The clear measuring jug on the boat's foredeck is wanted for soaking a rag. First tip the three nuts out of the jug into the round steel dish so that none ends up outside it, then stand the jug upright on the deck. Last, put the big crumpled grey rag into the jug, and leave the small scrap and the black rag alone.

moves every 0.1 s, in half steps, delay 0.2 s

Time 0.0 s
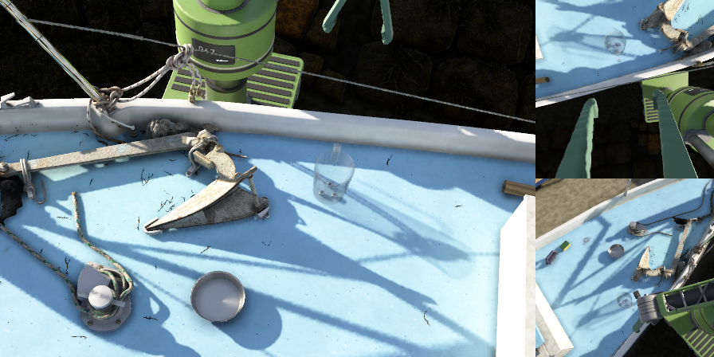C557 R576817578500600500403500523140e505718641

hold
R500502497500498500500
R499506494498494499500
R497512487498488496500
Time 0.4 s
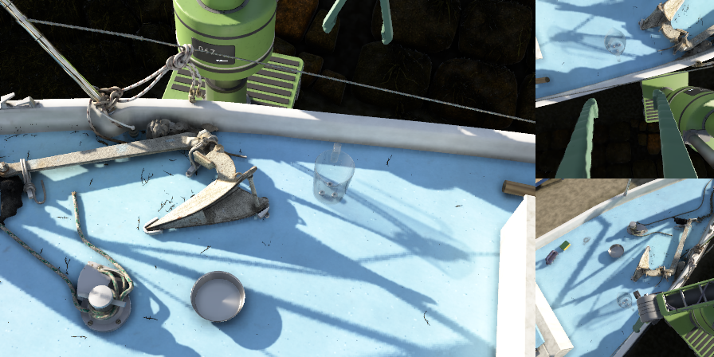C557 R576817578500600500403500522140e505718641

R496520483497482495500
R494526476495476493500
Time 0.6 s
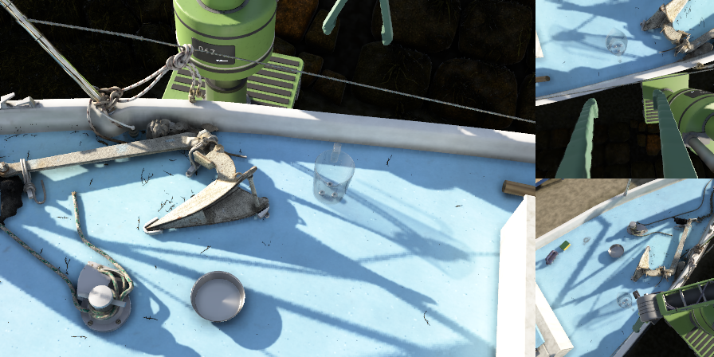C557 R576818577500600500402500521140e504718641

R493532471495470491500
R493534468493466489500
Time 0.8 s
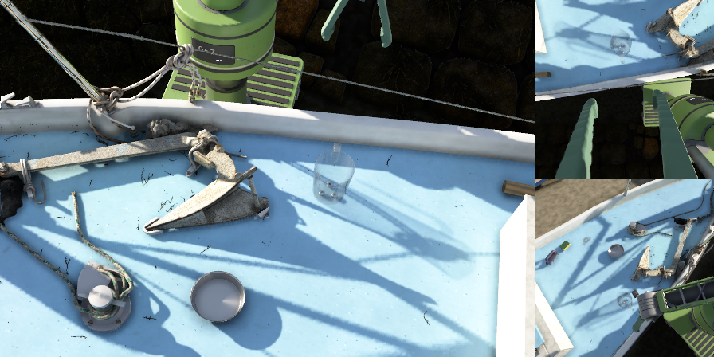C557 R575820575503600498401503512140e504718641

R493536465492466488500
R494536466492466488500
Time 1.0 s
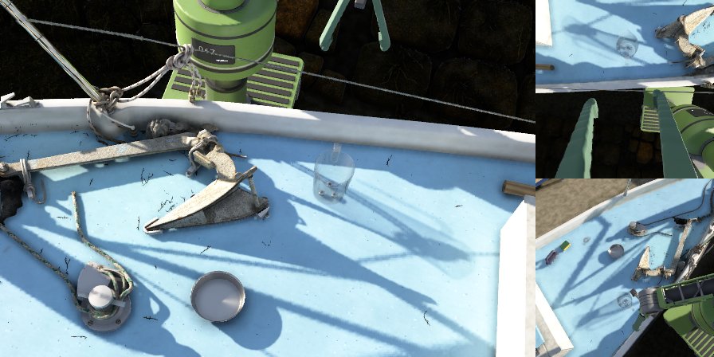C557 R574824572507600497400507499140e503718641

R493534468492466491500
R491534467492466491500
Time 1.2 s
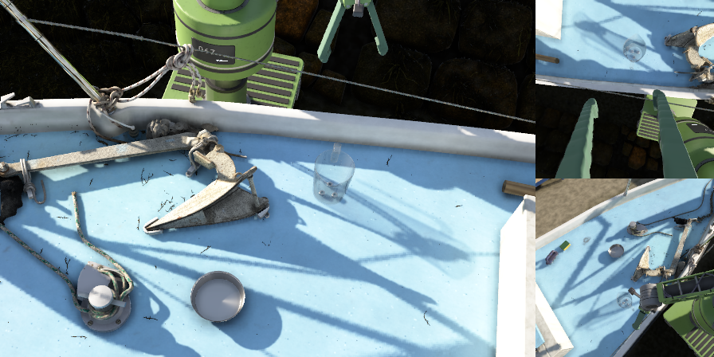C557 R573828568512599496402512486140e502718640

R493536468493466489500
R491536467493466489500
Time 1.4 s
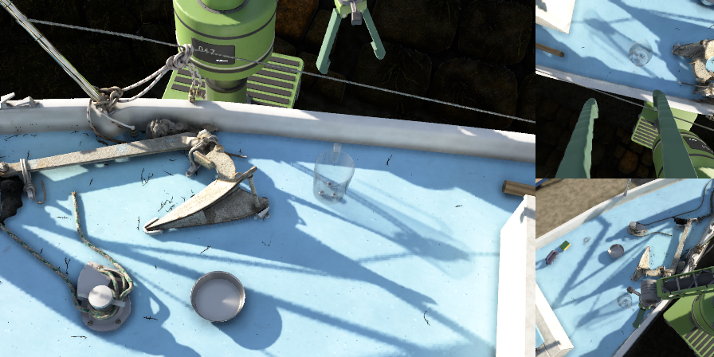C557 R573832564516599495405515472140e501718639

R493536465492466491500
R494534466492466491500
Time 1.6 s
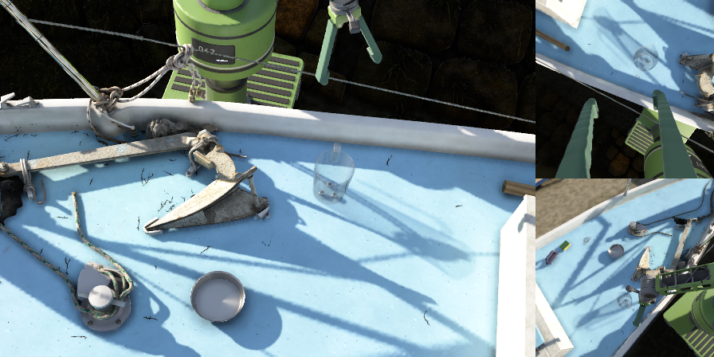C557 R572836561521598496410518460140e501718637

R493536468493466489500
R493536468492464488500
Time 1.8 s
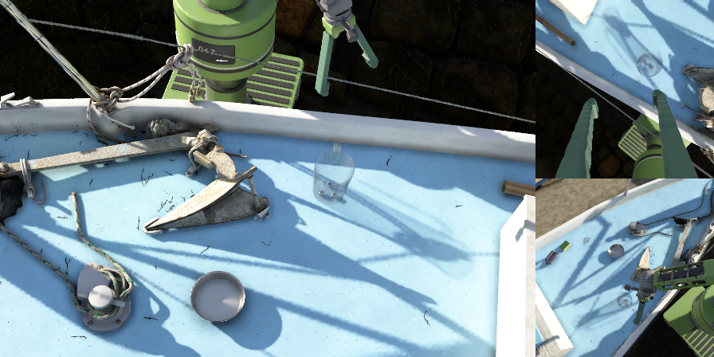C557 R571840557526597496417520448140e501719634

R493536468491464489500
R493534468492466491500
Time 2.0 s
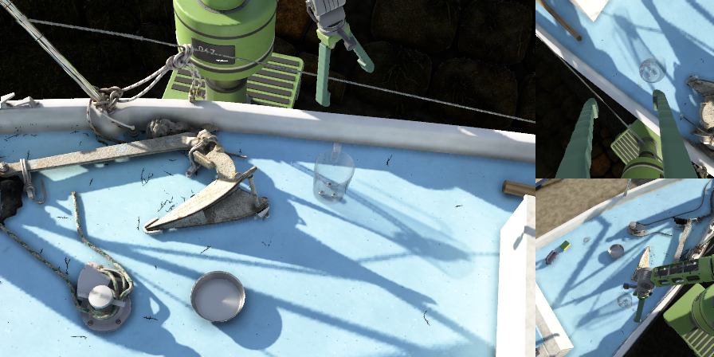C557 R570844553530595498426522437140e501720630

R491536467493466489500
R491538467493466489500
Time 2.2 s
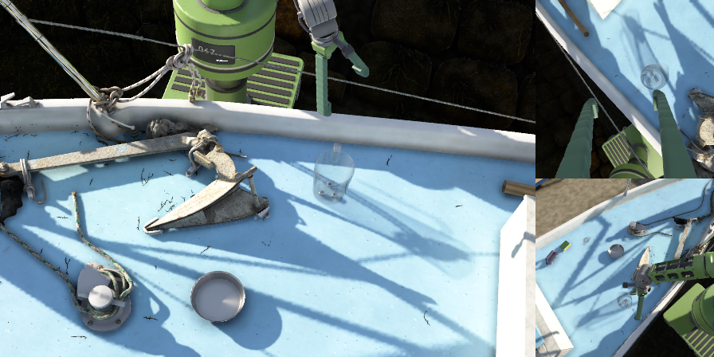C557 R570847551533594499433523429140e501722626

R493536468492466491500
R493534468491466489500
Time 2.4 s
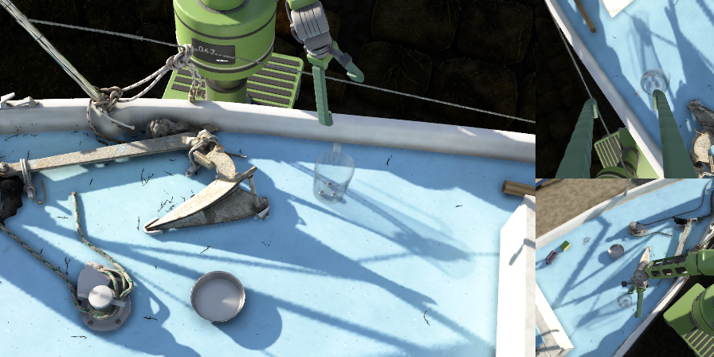C557 R568852546538592502447524418140e502724620

R493536468492466488500
R491536467493466489500
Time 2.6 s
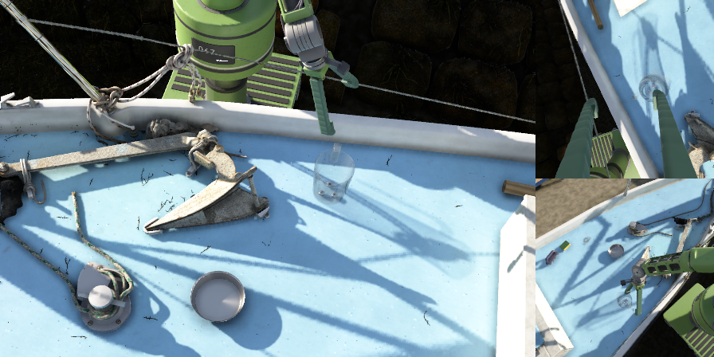C557 R568855543540591504456523413140e502727614

R493536468493466489500
R494536469492466491500
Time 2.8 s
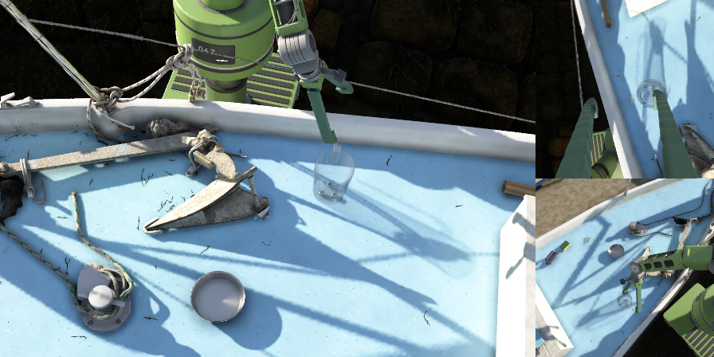C557 R567860539544589508472522406140e502731608

R493536468492466491500
R491536467493466489500
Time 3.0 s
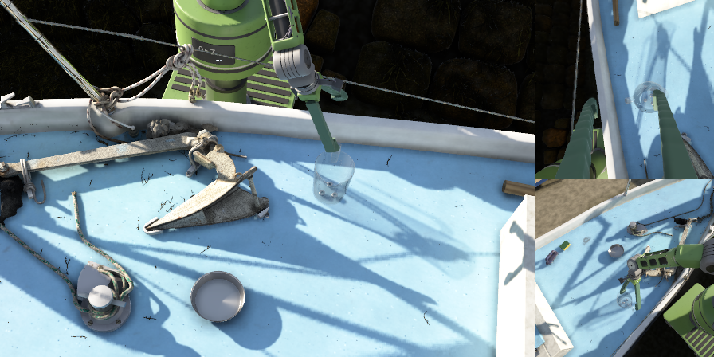C557 R566864535546588512486521403140e502735602

R491536467492466488500
R492536470492466488500
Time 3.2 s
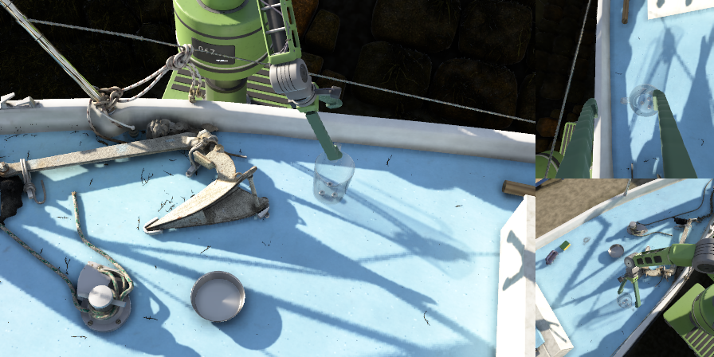C557 R565868532547586516500519402140e502740596

R492534470493468489500
R493536468493468489500
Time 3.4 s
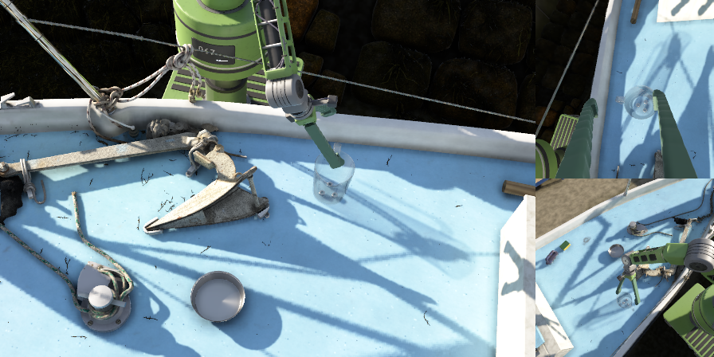C557 R564872528549585521514516402140e502746589

R493536468493466489500
R490536468492466491500
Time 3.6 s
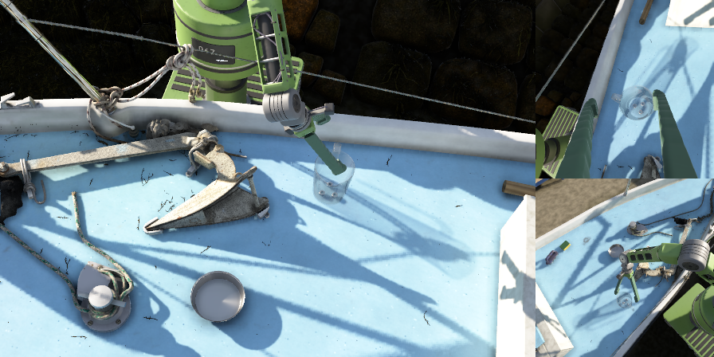C557 R563876525549583525527513405140e502752583

R493536468491468489500
R493532474493470489500
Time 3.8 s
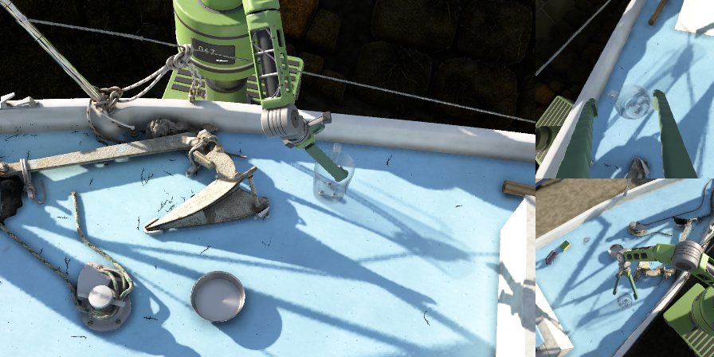C557 R562880521549582530541509409140e502760578

R494528476495474491500
R495520481495482493500
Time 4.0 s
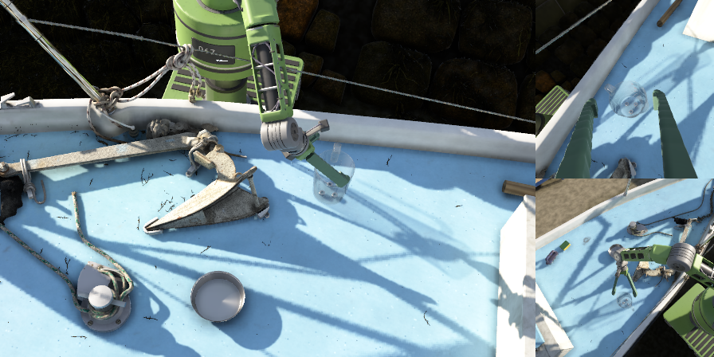C557 R561884518548581534552505415140e502768573

R497512487495490496500
R497506495497494497500
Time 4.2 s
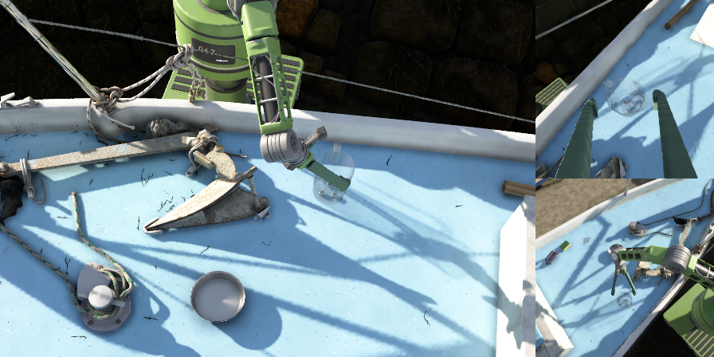C557 R561887515547580537560502420140e503775569

R498504499
hold
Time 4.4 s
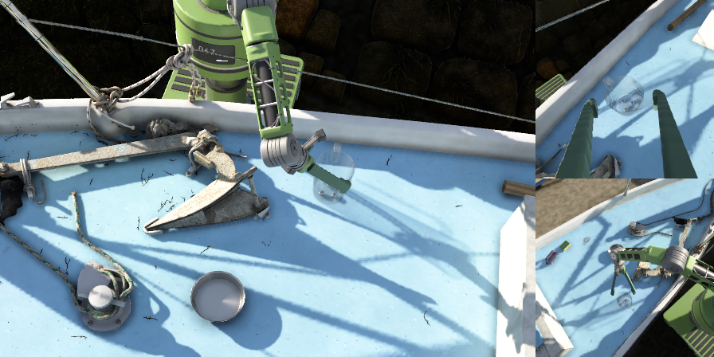C557 R560887514547580538563500422140e503778568

hold
R500500500
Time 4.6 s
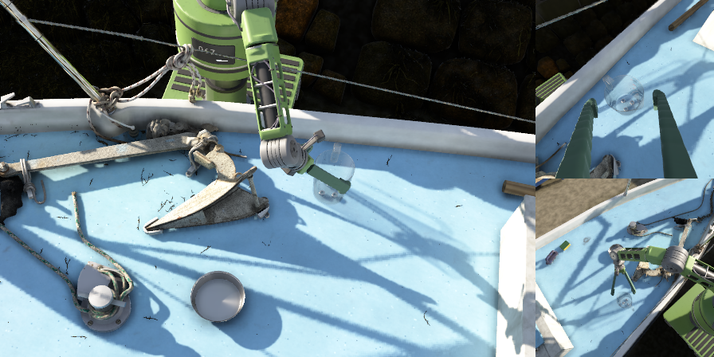C557 R560888514547580538563500423140e503779567

R502508501503500497500
R503518503505500494500
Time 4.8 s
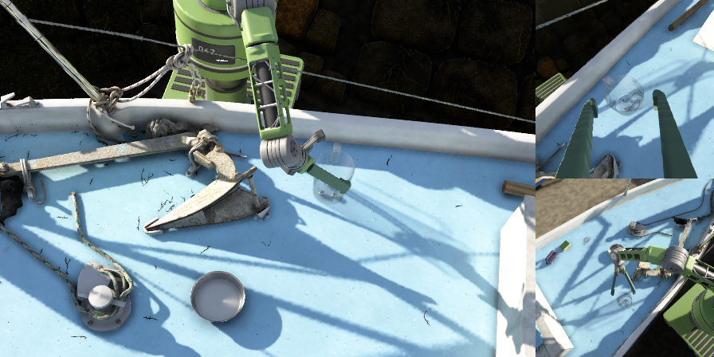C557 R560888514547580538563500422140e503779567

R506534505509502489500
R509548511513502485500
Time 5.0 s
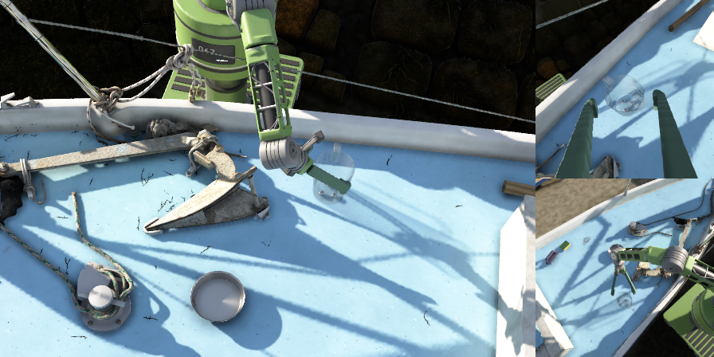C557 R560889515548579539563500423140e502780567

R513558513515500482500
R515560513515500482500
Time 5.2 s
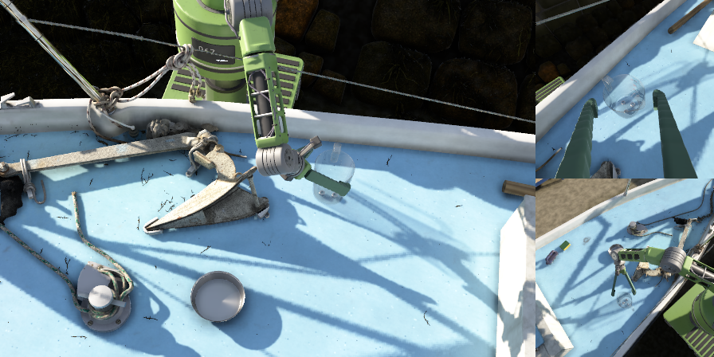C557 R561893515552575542563500422140e502785565

R517556514513500485500
R516548516507500488500
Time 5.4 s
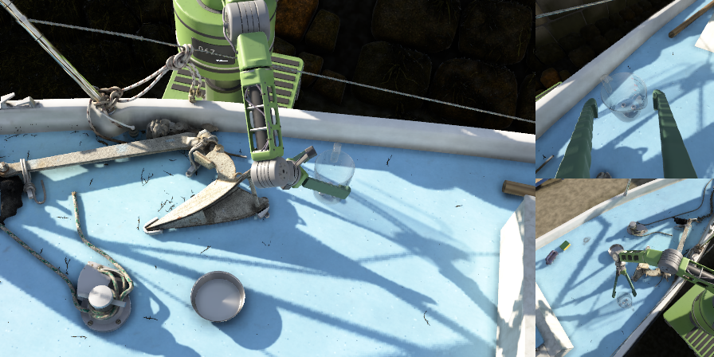C557 R563900517556569546563501422140e501794562

R517538514505502491500
R515530513504502495468
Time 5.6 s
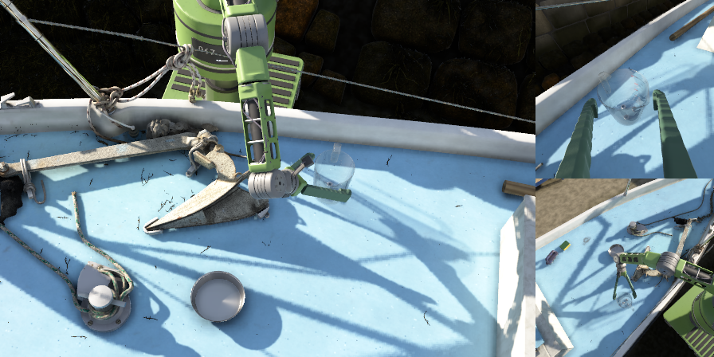C557 R565906518560563549563501423140e500804560

R511520509
R506512505
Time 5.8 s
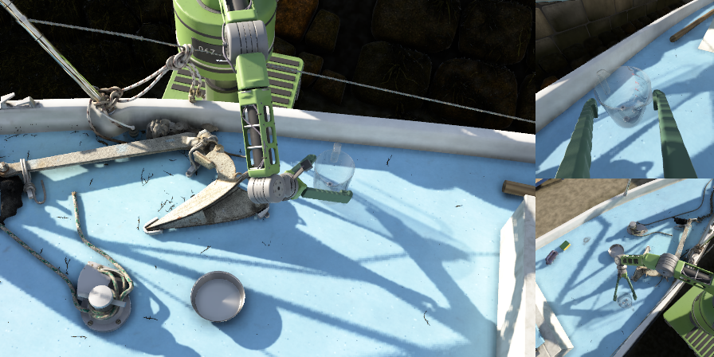C557 R566909520562561550563500422140e500809560

hold
hold
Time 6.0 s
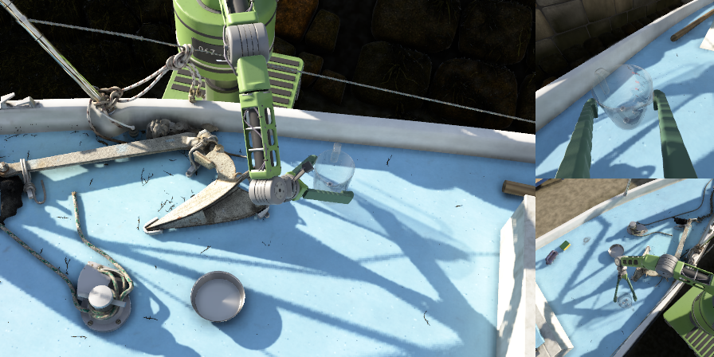C557 R567911521562560550563501422140e501811560

hold
R500500500500500500470
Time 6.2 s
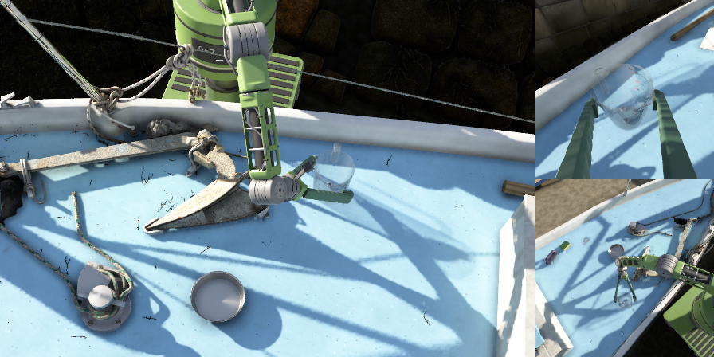C557 R567912521562560550563500422134e501811560

hold
hold
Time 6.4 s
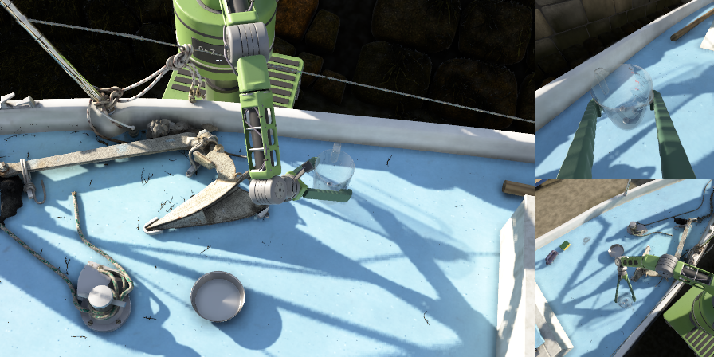C557 R567912521562560550563500422122e501811560

hold
hold
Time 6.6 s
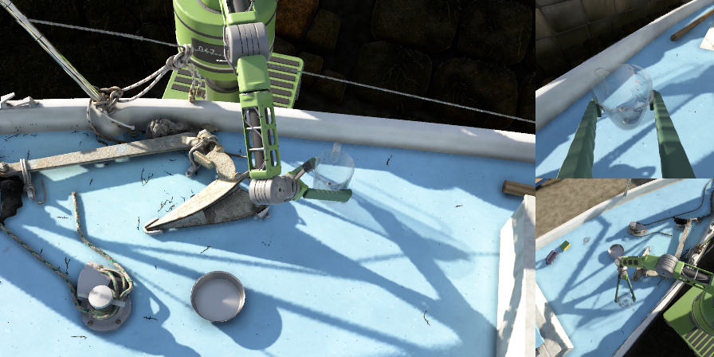C557 R567912521562560550563500422122e501811560

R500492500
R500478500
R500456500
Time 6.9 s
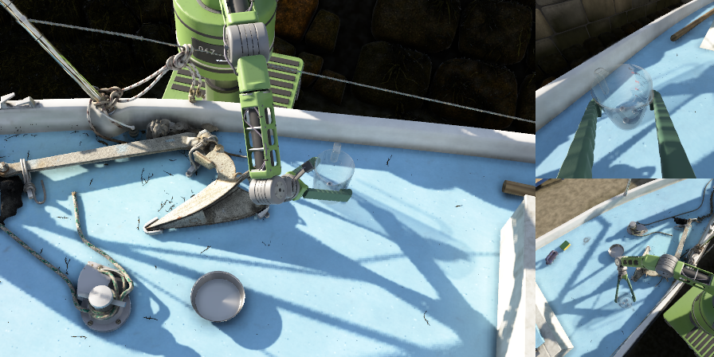C557 R567912521562560550563500422121e501811560

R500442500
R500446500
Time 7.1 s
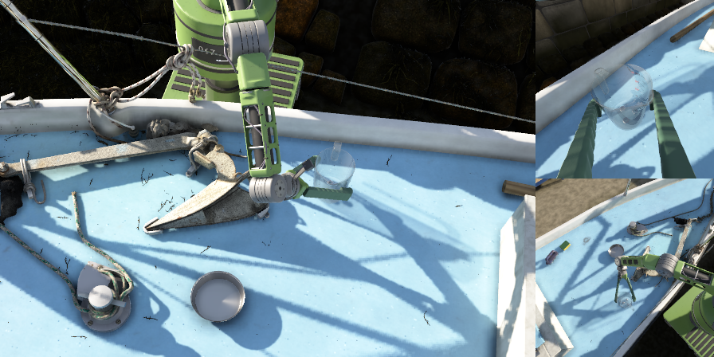C557 R567909521562560550563500422122e501809560

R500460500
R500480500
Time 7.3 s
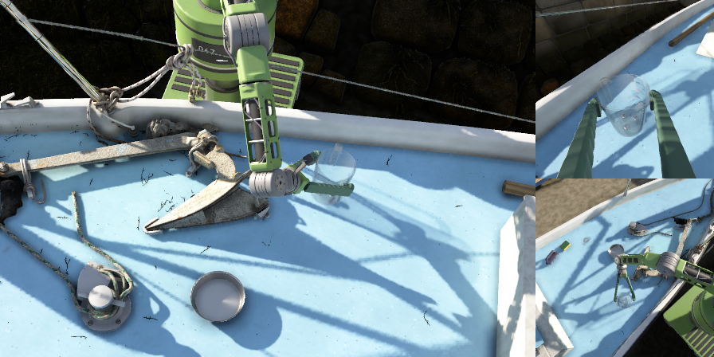C557 R567902521562561550562500422123e501803561

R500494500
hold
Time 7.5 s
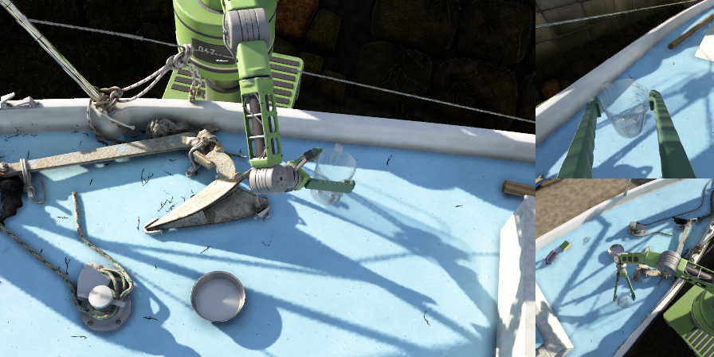C557 R567898521562561550563500422123e501799561

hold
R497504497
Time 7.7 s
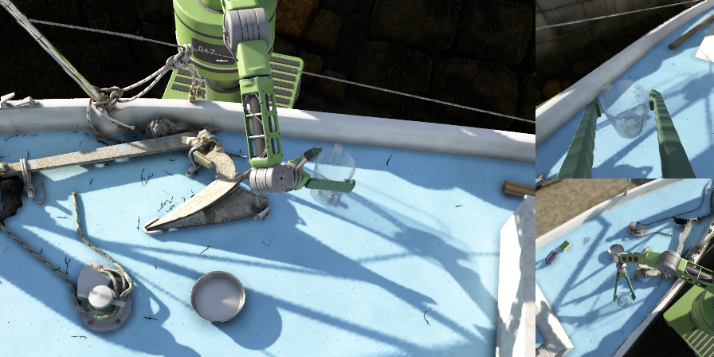C557 R568898521562560550563500422123e501799561

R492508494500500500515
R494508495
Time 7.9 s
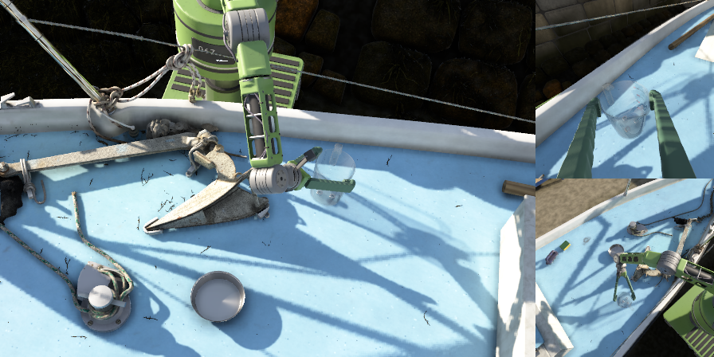C557 R567898521562560550563500422123e501800561

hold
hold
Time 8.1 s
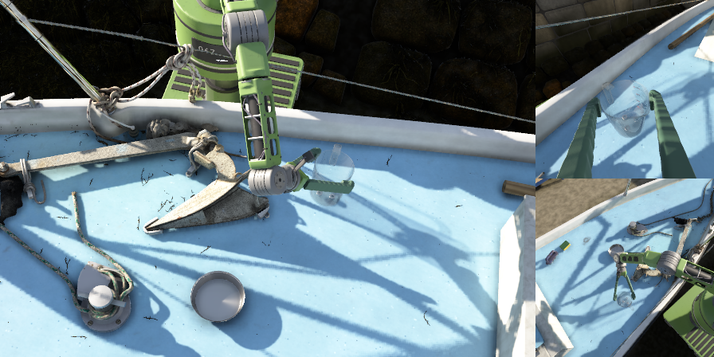C557 R566898520562560550563500422123e500801561

hold
hold
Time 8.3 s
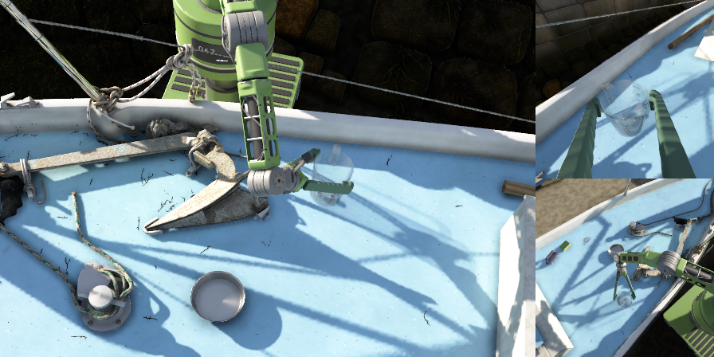C557 R566899520562560550563500422126e500801561

R500500500
R498512499
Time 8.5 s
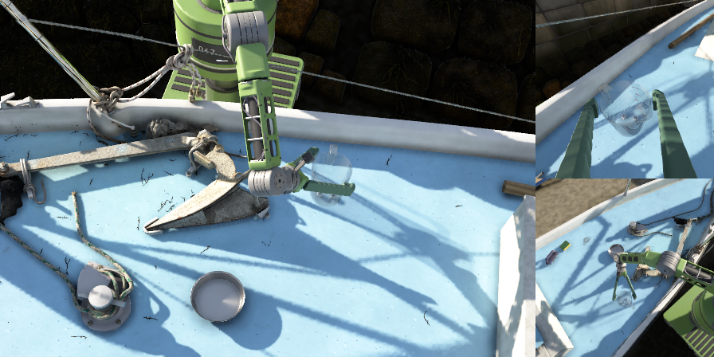C557 R566899520562560550563500422138e500801561

R498526499
R498542499
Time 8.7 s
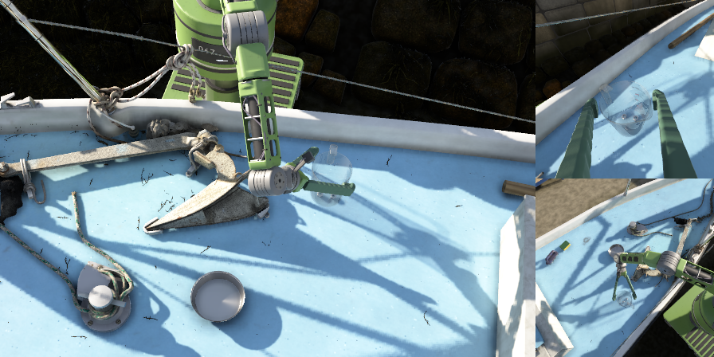C557 R567899520562560550563500422138e500801561

R498554499500500500470
R498548499
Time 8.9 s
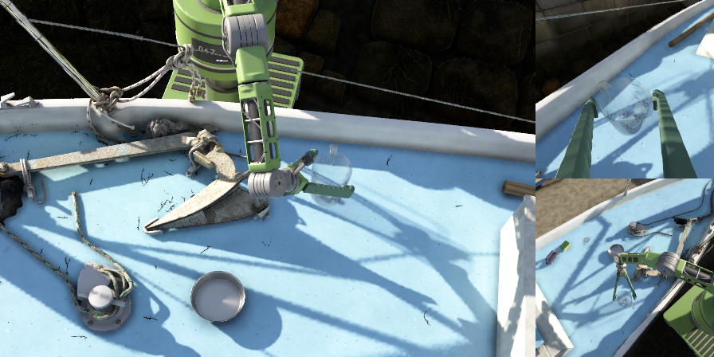C557 R566902520562560550563500422138e500804560

R498534499
R500516500
